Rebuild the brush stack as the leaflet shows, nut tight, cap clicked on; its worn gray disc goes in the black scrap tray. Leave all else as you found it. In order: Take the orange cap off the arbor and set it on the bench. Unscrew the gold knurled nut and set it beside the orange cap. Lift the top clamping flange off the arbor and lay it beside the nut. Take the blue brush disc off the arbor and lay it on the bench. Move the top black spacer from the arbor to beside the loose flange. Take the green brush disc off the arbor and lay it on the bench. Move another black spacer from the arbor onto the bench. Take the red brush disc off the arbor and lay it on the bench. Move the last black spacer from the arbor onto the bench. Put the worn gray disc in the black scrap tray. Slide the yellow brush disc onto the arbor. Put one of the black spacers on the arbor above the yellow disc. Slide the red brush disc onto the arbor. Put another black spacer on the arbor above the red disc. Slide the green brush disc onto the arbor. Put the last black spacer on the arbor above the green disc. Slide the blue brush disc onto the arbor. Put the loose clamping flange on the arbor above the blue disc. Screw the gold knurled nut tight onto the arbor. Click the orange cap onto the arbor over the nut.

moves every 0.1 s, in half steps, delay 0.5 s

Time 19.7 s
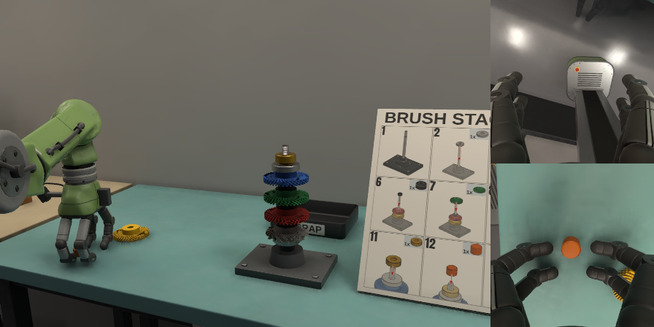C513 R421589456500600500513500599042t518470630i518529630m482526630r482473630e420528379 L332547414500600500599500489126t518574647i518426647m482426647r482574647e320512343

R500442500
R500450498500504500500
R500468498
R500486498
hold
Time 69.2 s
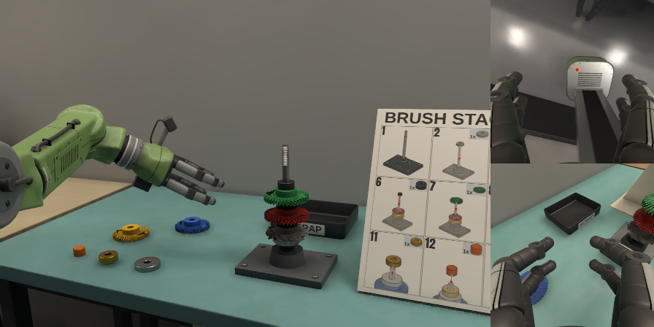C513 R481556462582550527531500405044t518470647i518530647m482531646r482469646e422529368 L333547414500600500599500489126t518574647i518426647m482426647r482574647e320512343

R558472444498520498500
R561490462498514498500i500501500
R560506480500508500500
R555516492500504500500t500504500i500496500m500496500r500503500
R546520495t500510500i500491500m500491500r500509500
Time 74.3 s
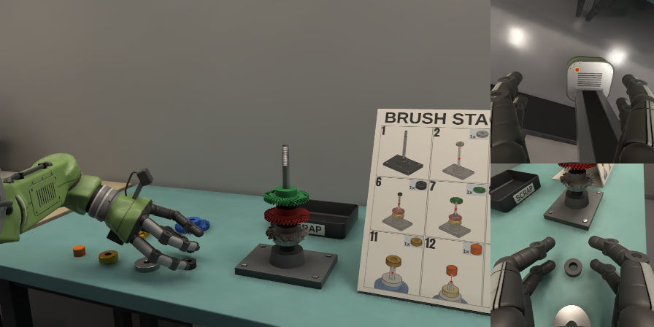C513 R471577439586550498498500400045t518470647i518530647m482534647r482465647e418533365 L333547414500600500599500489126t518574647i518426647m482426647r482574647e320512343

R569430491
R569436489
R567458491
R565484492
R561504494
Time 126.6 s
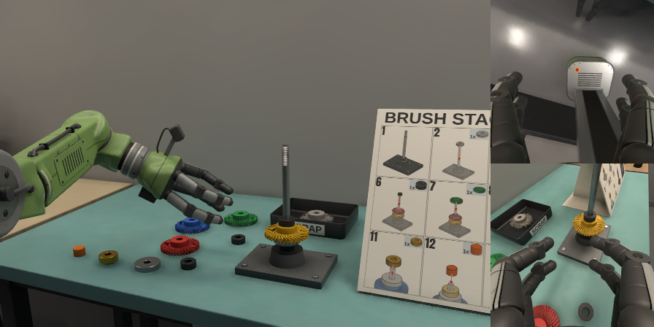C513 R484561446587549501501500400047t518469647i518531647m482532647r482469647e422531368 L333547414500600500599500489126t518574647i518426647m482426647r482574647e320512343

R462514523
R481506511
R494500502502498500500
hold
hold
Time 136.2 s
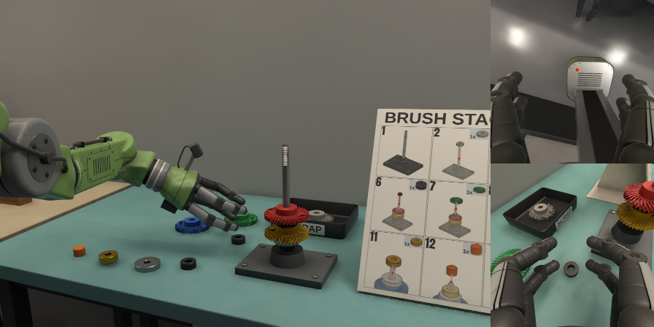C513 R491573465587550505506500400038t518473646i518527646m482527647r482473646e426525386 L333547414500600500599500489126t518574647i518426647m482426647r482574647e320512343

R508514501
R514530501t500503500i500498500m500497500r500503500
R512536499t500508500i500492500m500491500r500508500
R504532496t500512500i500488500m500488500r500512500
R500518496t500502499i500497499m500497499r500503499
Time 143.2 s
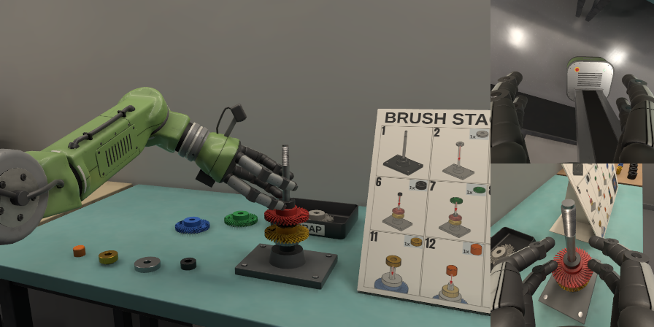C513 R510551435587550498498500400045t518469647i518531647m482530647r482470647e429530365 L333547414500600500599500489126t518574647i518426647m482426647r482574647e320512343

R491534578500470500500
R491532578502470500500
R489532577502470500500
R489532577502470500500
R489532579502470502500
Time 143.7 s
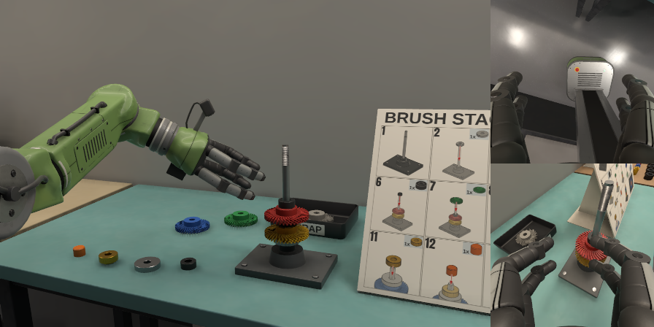C513 R498551447586550509511500401047t518469647i518531647m482532647r482468647e426530367 L333547414500600500599500489126t518574647i518426647m482426647r482574647e320512343

R491532580500470502500
R491532578500470500500
R491532574502470500500
R492526562502474502500
R493518546502480502500
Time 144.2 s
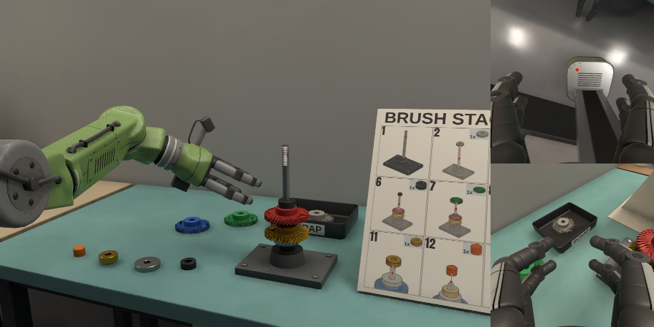C513 R496561469581549531536500407047t518469647i518531647m482532647r482468647e427530375 L333547414500600500599500489126t518574647i518426647m482426647r482574647e320512343

R496508524
hold
hold
hold
R506516502
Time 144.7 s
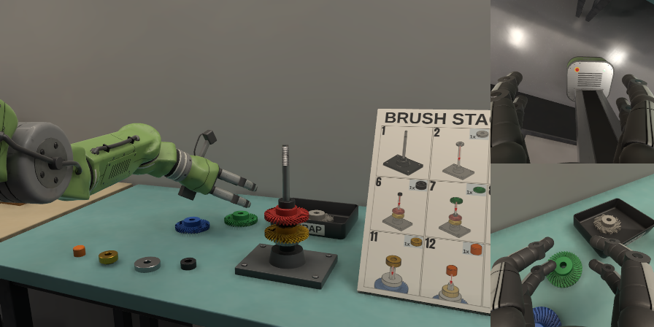C513 R493569491571550550558499419047t518469647i518531647m482532647r482468647e430526385 L333547414500600500599500489126t518574647i518426647m482426647r482574647e320512343

R510534507t500503500i500497500m500497500r500503500
R508538505500498500500t500508500i500491500m500492500r500508500
R504532500t500512500i500488500m500488500r500512500
R500518498t500512500i500487500m500488500r500512500
R498504498t500501499i500497499m500498499r500502499
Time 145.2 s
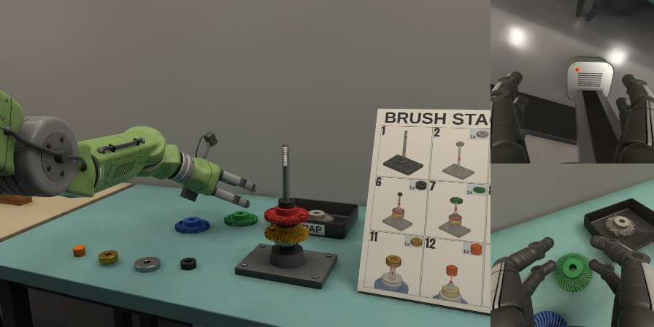C513 R492571494568550554562500421047t518469647i518531647m482532647r482468647e431525387 L333547414500600500599500489126t518574647i518426647m482426647r482574647e320512343

Rt500501499i500495498m500493498r500506498
Rt500504498i500492496m500488496r500511496
Rt500507498i500490497m500487496r500513496
Ri500493497m500487496
Rt500502499i500497499
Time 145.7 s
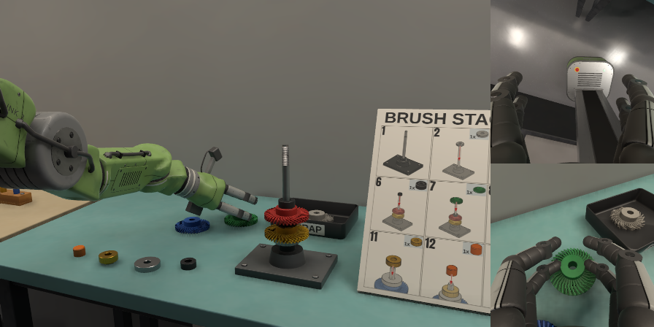C513 R494579495568550554562500422024t518480647i518520647m482523647r482477647e433524390 L333547414500600500599500489126t518574647i518426647m482426647r482574647e320512343

hold
hold
R498480496
R500456494500502500500
R505432486502506500500
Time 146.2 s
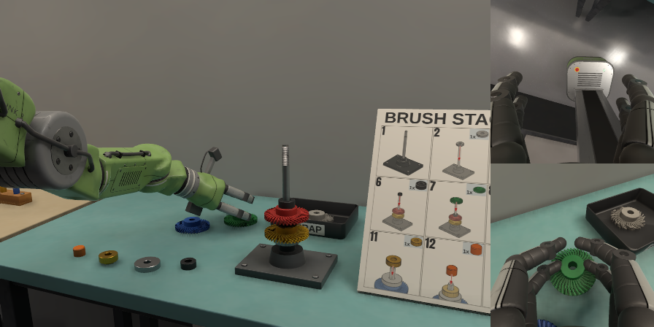C513 R494579495568550554563500422008t518486644i518510643m482523646r482478646e433524390 L333547414500600500599500489126t518574647i518426647m482426647r482574647e320512343

R508424470500510500500
R515424453500516500500
R520426439500520500500
R523428435500522498500
R523428435500524498500
R523428435500524500500
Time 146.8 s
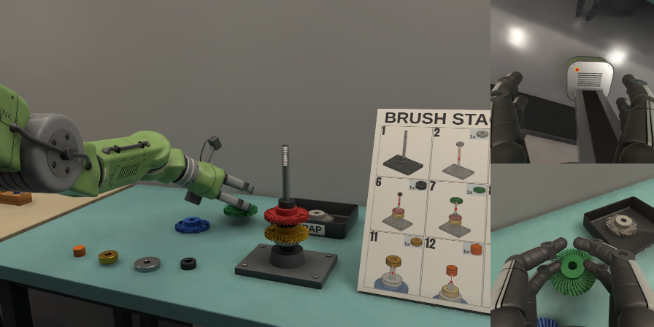C513 R494571494569550553561501421007t518487644i518509643m482522646r482478646e432525387 L333547414500600500599500489126t518574647i518426647m482426647r482574647e320512343

R523426435498524500500
R523426433498524498500
R523426433500524498500
R523428433500524500500
R525430434500526500500
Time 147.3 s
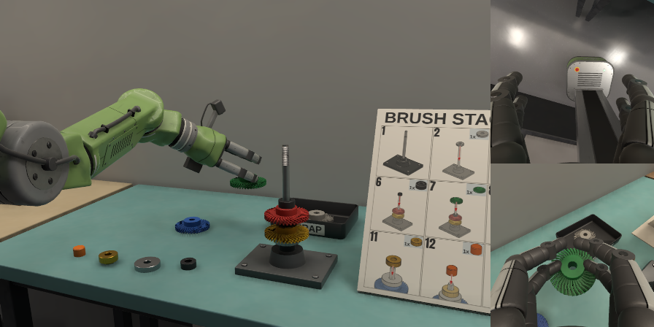C513 R500551478577550541547501412007t518486644i518509643m482522646r482478646e431525379 L333547414500600500599500489126t518574647i518426647m482426647r482574647e320512343

R525434430498526500500
R525440426498528500500
R528458420500530500500
R530476418500530498500
R522500439498522498500
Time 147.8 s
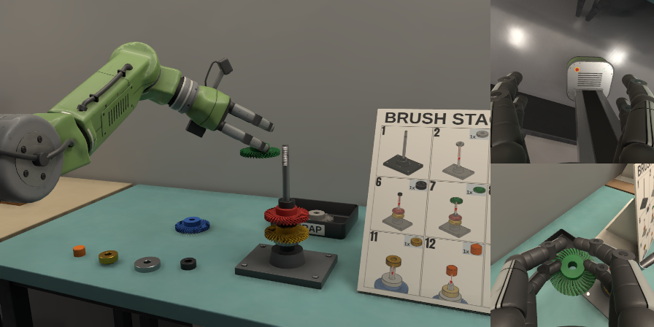C513 R506532460583550524528501404007t518486644i518509643m482522646r482478646e431523375 L333547414500600500599500489126t518574647i518426647m482426647r482574647e320512343

R512518465498514500500
R503518484
hold
hold
hold
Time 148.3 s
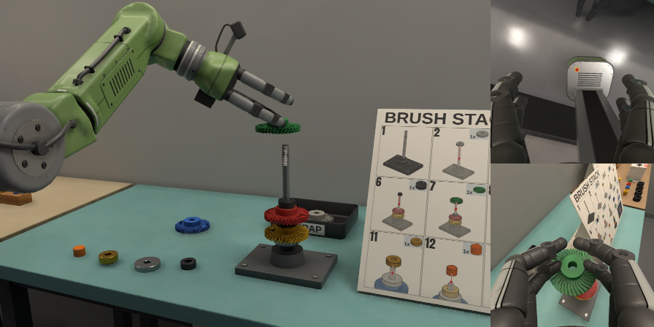C513 R514519438587550502502501400007t518486644i518509643m482522646r482478646e433520371 L333547414500600500599500489126t518574647i518426647m482426647r482574647e320512343

hold
hold
R500500496
R500504496
R500508498
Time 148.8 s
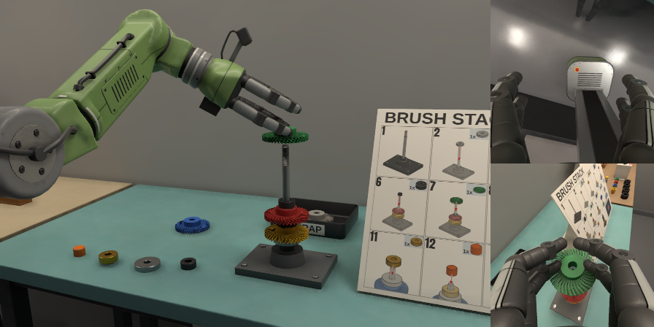C513 R515523435587550498497500400007t518486644i518509643m482522646r482478646e433520371 L333547414500600500599500489126t518574647i518426647m482426647r482574647e320512343

R498508498
R498508498
R498508498
hold
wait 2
R498502498
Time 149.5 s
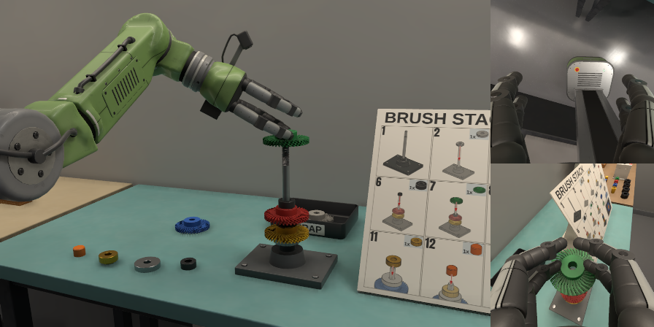C513 R515524435587550498497500400007t518486644i518509643m482522646r482478646e433521370 L333547414500600500599500489126t518574647i518426647m482426647r482574647e320512343

R498516498
R498534498
R500548498
R500560498
R498562498
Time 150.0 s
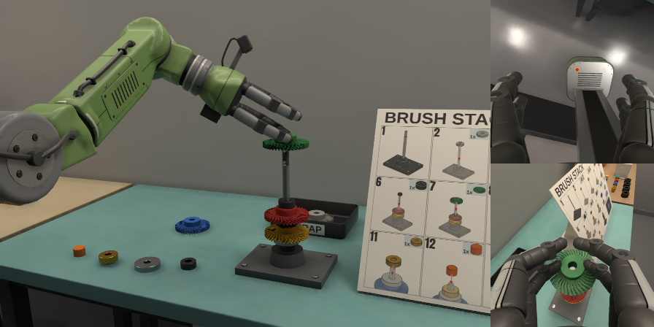C513 R515525435587550498497500400007t518486644i518509643m482522646r482478646e433522370 L333547414500600500599500489126t518574647i518426647m482426647r482574647e320512343

R498560498m500488496
R498548498t500495501i500506501m500493497r500507497
R498534498t500488502i500515503m500502499r500498499
R498518498t500484503i500520504m500508501r500492501
Rt500487502i500517503m500509501r500491501
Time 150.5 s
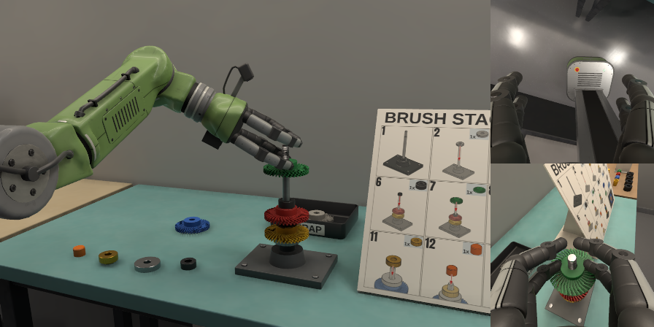C513 R515538435587550498497500400007t518486644i518509643m482522646r482478646e432525368 L333547414500600500599500489126t518574647i518426647m482426647r482574647e320512343

Rm500509501r500491501
Ri500504500m500507500r500493500
R496498498m500505500
R480490499r500497500
R458480499
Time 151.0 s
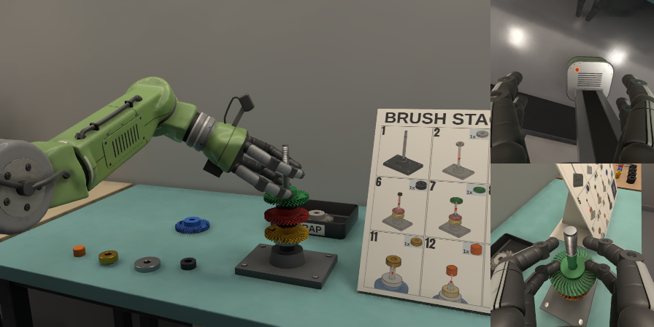C513 R515548435587550498497500400036t518473646i518525646m482526646r482474646e431528366 L333547414500600500599500489126t518574647i518426647m482426647r482574647e320512343

R440476500m500498500r500502500
R432480499m500497500r500503500
R428502503
R427528505
R431550505
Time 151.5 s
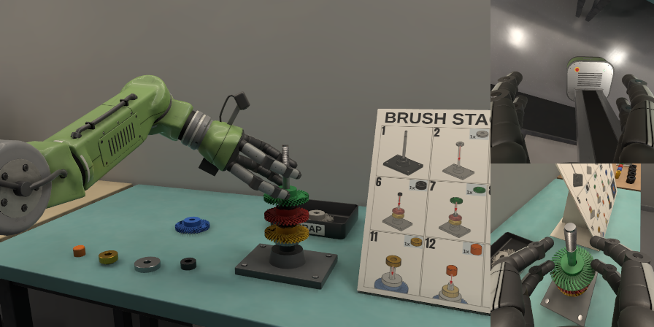C513 R512547435587550498498500400047t518468647i518531647m482535647r482466647e430528366 L333547414500600500599500489126t518574647i518426647m482426647r482574647e320512343

R437560508t500503500i500497500m500497500r500503500
R439564508t500502500
R437564506t500506499i500492499m500492499r500508499
R435564506t500501500i500499500m500499500r500501500
R439560506t500504499i500495499m500495499r500505499
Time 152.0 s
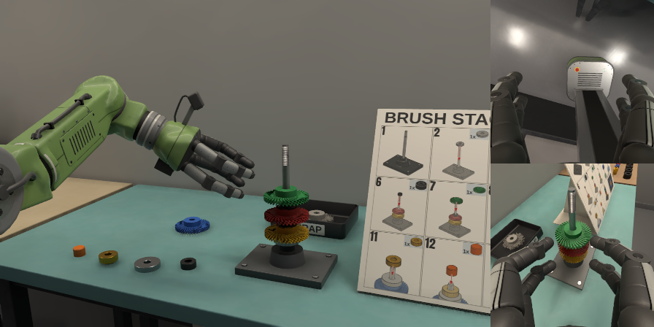C513 R491550436587550498498500400047t518468647i518531647m482532647r482468647e423529362 L333547414500600500599500489126t518574647i518426647m482426647r482574647e320512343

R450550505t500500501i500501500m500501500r500499500
R464538504
R480520501i500502501
Rt500499500
hold
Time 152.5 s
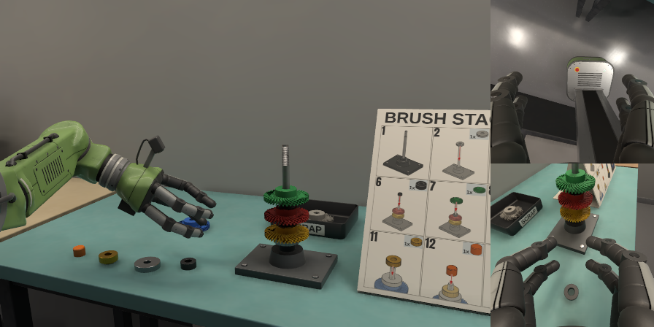C513 R474567439587549498497500400037t518473646i518526646m482527646r482473646e419532363 L333547414500600500599500489126t518574647i518426647m482426647r482574647e320512343

hold
hold
R508516501
R514532499t500504500i500497500m500498501r500502501
R512536499t500509500i500491500m500492501r500507501
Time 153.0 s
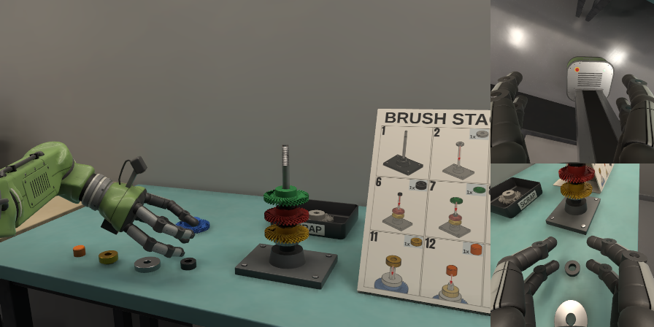C513 R469573439587550498497500400039t518472647i518527647m482528646r482473646e418533364 L333547414500600500599500489126t518574647i518426647m482426647r482574647e320512343

R506530498t500512500i500488500m500488500r500511500
R500518498t500503499i500496499m500496499r500504499
Rt500507498i500491497m500491497r500510497
Rt500509496i500487495m500487495r500514495
Rt500509497m500486496
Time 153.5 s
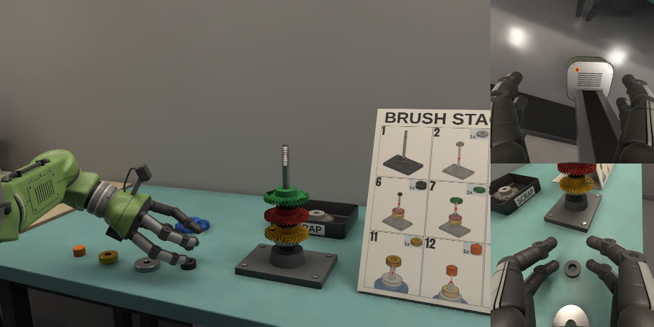C513 R471577439587550498497500400035t518474647i518526647m482527647r482473647e418534365 L333547414500600500599500489126t518574647i518426647m482426647r482574647e320512343

Rm500487496r500513496
hold
Ri500499500
hold
hold
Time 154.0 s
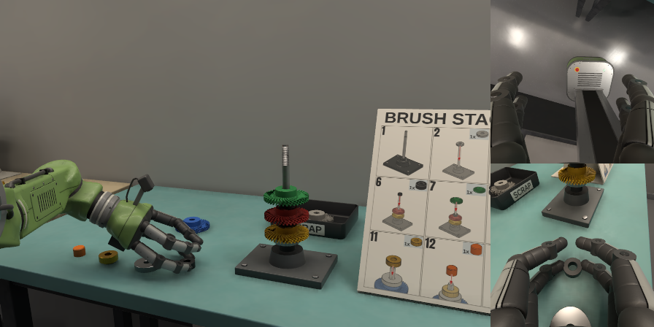C513 R471581439587550498497500400005t518489644i518510643m482519646r482482646e418534365 L333547414500600500599500489126t518574647i518426647m482426647r482574647e320512343

R500478498
R502454498
R510436499
R520426495
R532420494
R544418495
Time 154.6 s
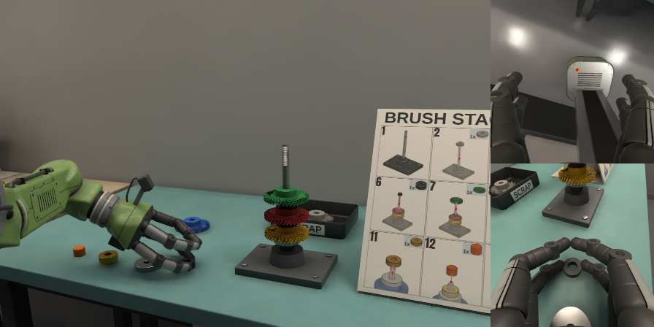C513 R472580439587550498498500400000t518491643i518506642m482519646r482482646e418534365 L333547414500600500599500489126t518574647i518426647m482426647r482574647e320512343

R548418495
R549416493
R549416493
R549416493
R549418493
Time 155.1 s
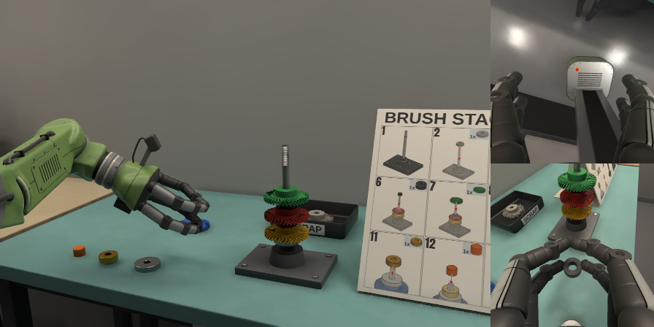C513 R478559439586550498498500400000t518491643i518506642m482519646r482482646e420531363 L333547414500600500599500489126t518574647i518426647m482426647r482574647e320512343

R551420491
R557424492
R565432492
R575450491
R577472489
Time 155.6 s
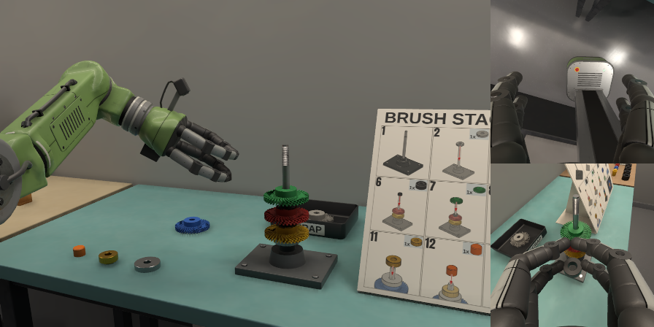C513 R492537437586550498498500400000t518491643i518506642m482519646r482482646e424526366 L333547414500600500599500489126t518574647i518426647m482426647r482574647e320512343

R559500492
R532518494
R512516497
hold
hold
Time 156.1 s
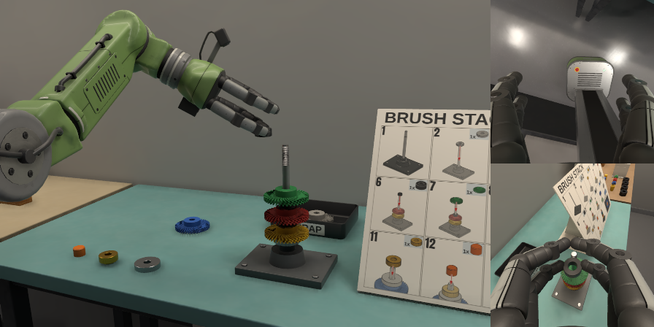C513 R509522436586550498497500400000t518491643i518506642m482519646r482482646e430521370 L333547414500600500599500489126t518574647i518426647m482426647r482574647e320512343

hold
hold
R498502496
R498504496
R498506498
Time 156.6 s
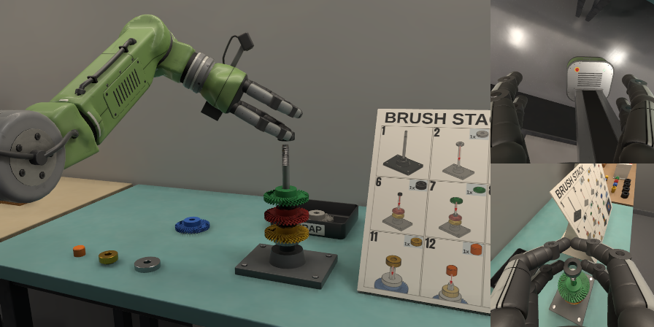C513 R516524435587550498497500400000t518491643i518506642m482519646r482482646e433521371 L333547414500600500599500489126t518574647i518426647m482426647r482574647e320512343

R498510498
R498510498
R500508498
hold
hold
hold
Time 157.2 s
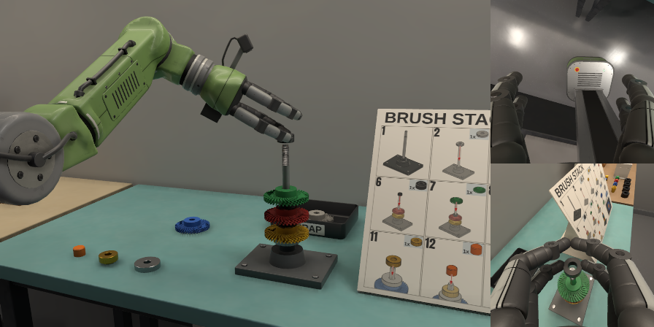C513 R515525435587550498497500400000t518491643i518506642m482519646r482482646e433522370 L333547414500600500599500489126t518574647i518426647m482426647r482574647e320512343

R498512498
R498528498
R498540498
R498546498
R498550498
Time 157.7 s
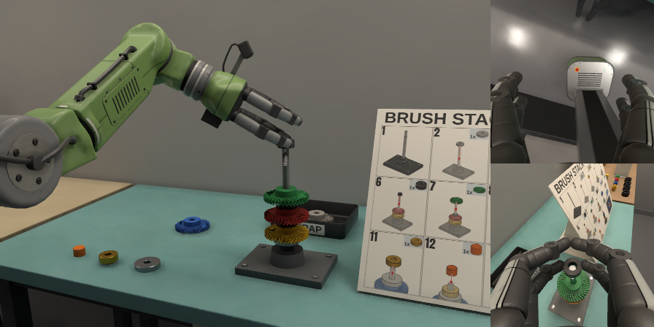C513 R515527435587550498497500400000t518491643i518506642m482519646r482482646e433523370 L333547414500600500599500489126t518574647i518426647m482426647r482574647e320512343

R500548498
R500538498t500496501i500505501m500492497r500508497
R498526498t500488502i500514503m500502499r500498499
R498512498t500483503i500520504m500508500r500492500
Rt500486502i500517503m500509500r500491500
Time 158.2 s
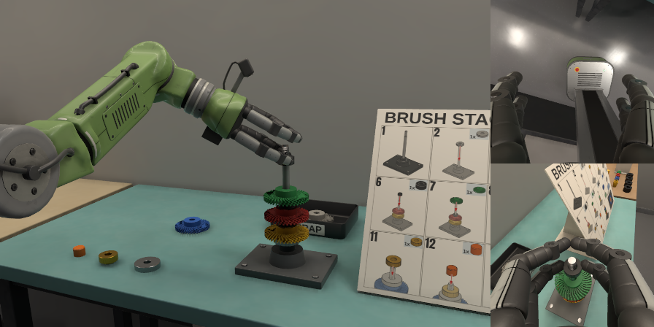C513 R515536435587550498497500400000t518491643i518506642m482519646r482482646e432525368 L333547414500600500599500489126t518574647i518426647m482426647r482574647e320512343

Rm500507501r500493501
hold
R496496498t500497500i500504500m500503500r500497500
R478488498t500496500i500505500m500504500r500496500
R458480499i500504500
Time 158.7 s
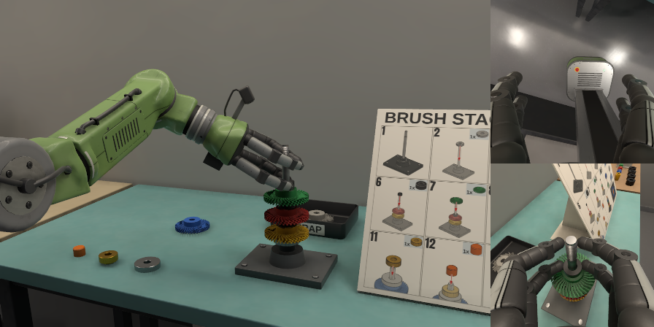C513 R515545435587550498497500400022t518480645i518517645m482521646r482479646e431528367 L333547414500600500599500489126t518574647i518426647m482426647r482574647e320512343

R442476502
R433476509500498500500
R432492531500490500500
R434512552500482500500
R439528566500476500500
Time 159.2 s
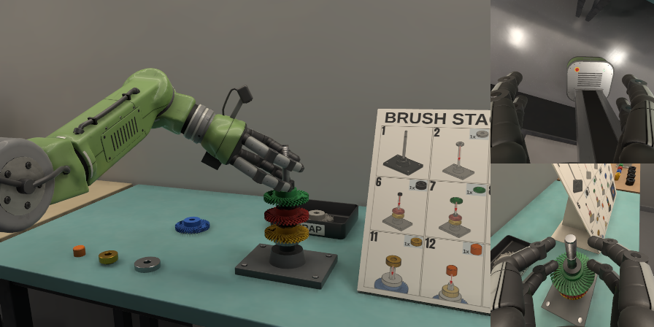C513 R512544435587550498498500400045t518470646i518530646m482530646r482470646e429528366 L333547414500600500599500489126t518574647i518426647m482426647r482574647e320512343

R445536574500472500500
R447538577500472500500
R447536577500472500500
R447536575502470500500
R447538575502470502500
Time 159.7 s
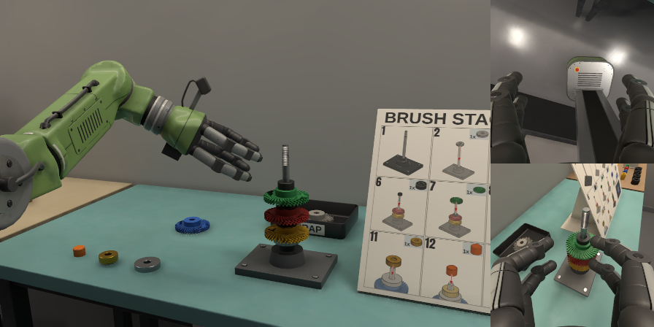C513 R495542444586550507507500400047t518469646i518531646m482531646r482469646e424528367 L333547414500600500599500489126t518574647i518426647m482426647r482574647e320512343

R447540577502470502500
R447540577502470500500
R451546569502474500500
R458550559500476502500
R473550538500482502500
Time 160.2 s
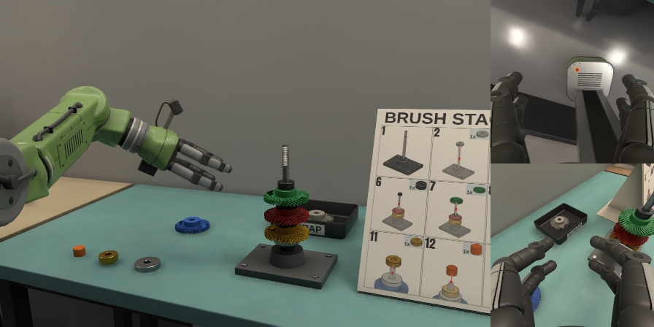C513 R481552464583549526530499405047t518468646i518531646m482531646r482469646e422529371 L333547414500600500599500489126t518574647i518426647m482426647r482574647e320512343

R487544517
R496528504
hold
hold
hold
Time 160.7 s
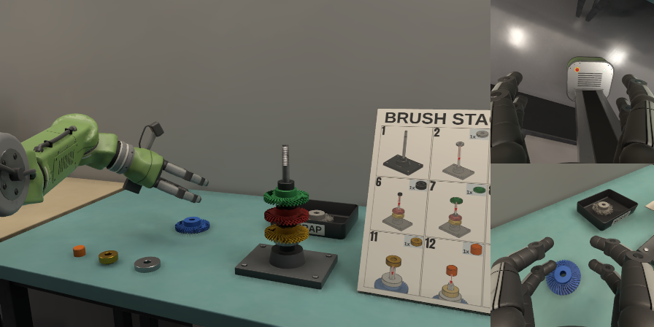C513 R468564484574550545552499414047t518468646i518532646m482531646r482469646e420528379 L333547414500600500599500489126t518574647i518426647m482426647r482574647e320512343

R506516502
R512532507t500502500i500497500m500497500r500502500
R510536505t500508500i500492500m500492500r500508500
R504532500t500511500i500488500m500488500r500512500
R502520498t500511500i500488500m500488500r500512500
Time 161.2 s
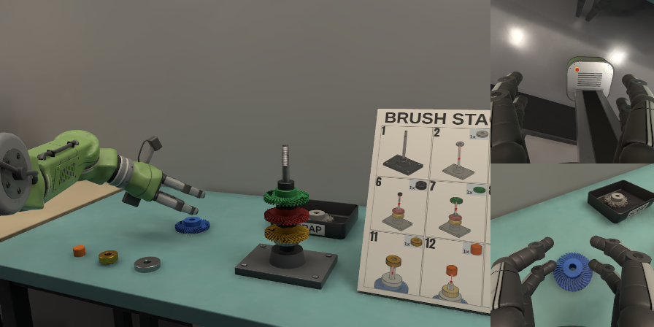C513 R466571486573550547555500416047t518468646i518532646m482531646r482469646e419529380 L333547414500600500599500489126t518574647i518426647m482426647r482574647e320512343

Rt500502500i500499500m500499500r500501500
Rt500501499i500497498m500495498r500505498
Rt500503498i500493497m500490496r500510496
R500502498t500506498i500490497m500487496r500513496
Rm500488496r500512496
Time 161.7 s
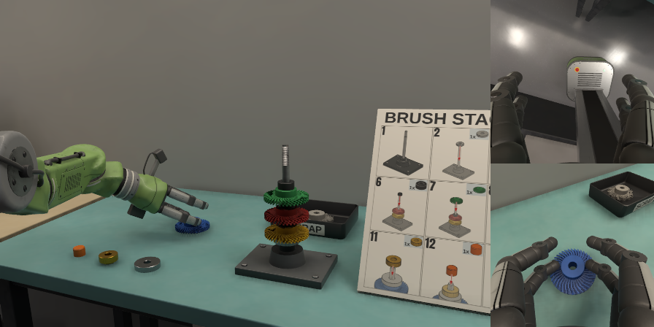C513 R468579488573550547555500416029t518478646i518523647m482523647r482477647e420529383 L333547414500600500599500489126t518574647i518426647m482426647r482574647e320512343

Rt500502499
Ri500499499
hold
hold
R500478496
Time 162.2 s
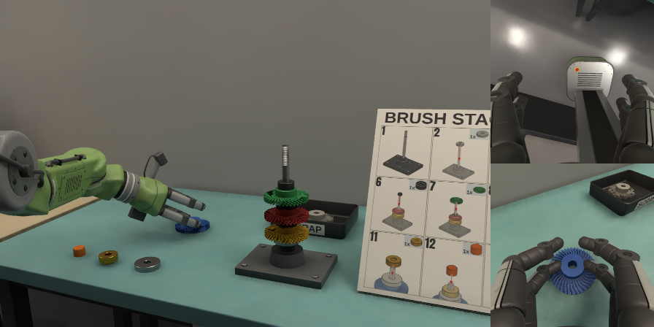C513 R468579488572550548555500416016t518483645i518514644m482522646r482477646e420529383 L333547414500600500599500489126t518574647i518426647m482426647r482574647e320512343

R503452492
R513430485502504500500
R526426470500510500500
R539424457500516500500
R546428447500518500500
R550430443500520498500
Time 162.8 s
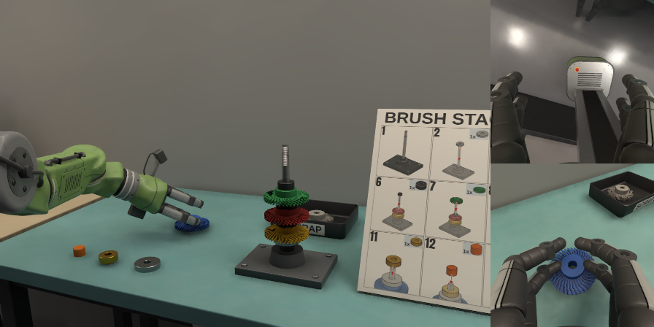C513 R468574487572550548555500417010t518485644i518511643m482522646r482478646e420529381 L333547414500600500599500489126t518574647i518426647m482426647r482574647e320512343

R552430443500520498500
R552430441500522500500
R552428441500522500500
R552428441498522498500
R550430441498522498500
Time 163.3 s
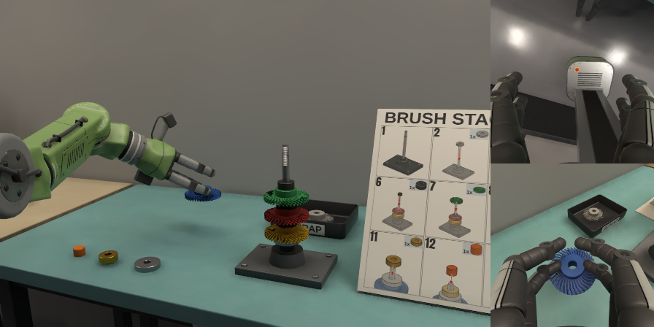C513 R478555475578550538544500410010t518485644i518511643m482522646r482478646e422528375 L333547414500600500599500489126t518574647i518426647m482426647r482574647e320512343

R550430443500520500500
R552432441500522500500
R554436438500522498500
R557440436500522498500
R561454432498524500500
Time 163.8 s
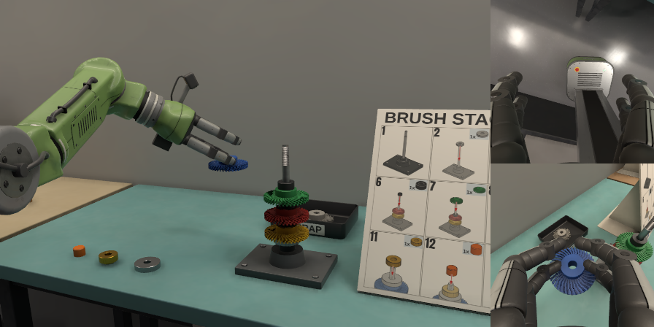C513 R493536460584550523527500404010t518485644i518511643m482522646r482478646e426525372 L333547414500600500599500489126t518574647i518426647m482426647r482574647e320512343

R559474434498524500500
R543500451500518500500
R524520470500512500500
R509516485
hold
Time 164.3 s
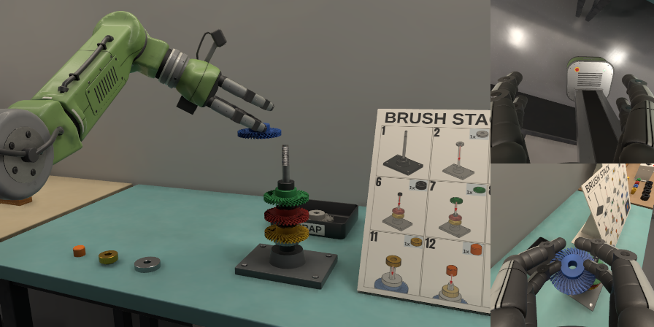C513 R506521444586550509510501400010t518485644i518511643m482522646r482478646e429521372 L333547414500600500599500489126t518574647i518426647m482426647r482574647e320512343

R498498498
hold
hold
hold
R500502498
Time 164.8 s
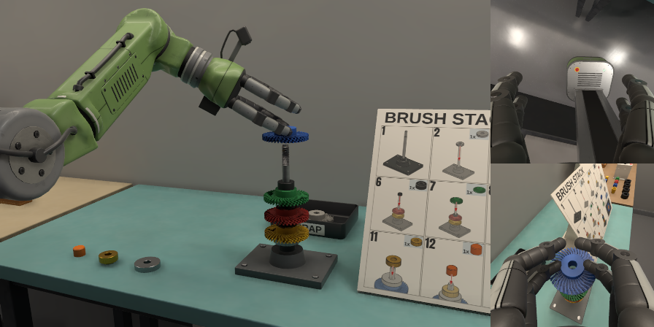C513 R515522435586550498498500400010t518485644i518511643m482522646r482478646e433521371 L333547414500600500599500489126t518574647i518426647m482426647r482574647e320512343

R500504498
R498506498
R498508498
R498510498
R498508498
R498504498
hold
